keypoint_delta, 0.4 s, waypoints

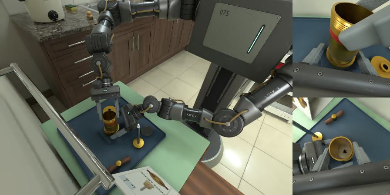R -133 474 367, 14 79 -60, -98 0 -22, 57. L -133 559 363, -83 46 -33, -37 0 93, 82. Base. Camera 590, 3 70 71, 100 -4 0

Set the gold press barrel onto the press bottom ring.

R499505501489500497512499502 L500500500
